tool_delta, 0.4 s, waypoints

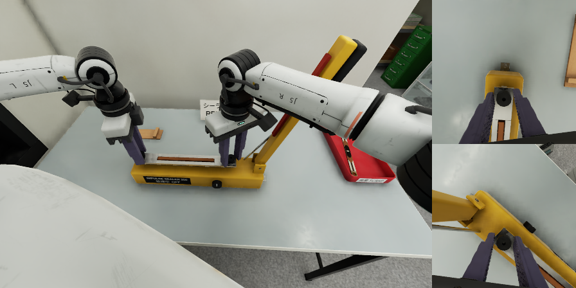R 43 420 320, 0 100 0, -86 0 -50, 34. L -219 422 334, 0 100 0, -17 0 98, 35. Base. Head 29 48. Camera 526, 0 75 66, 100 0 0

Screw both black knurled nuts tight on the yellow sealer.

R500500500500500500466 L500500500500500500465 E500500
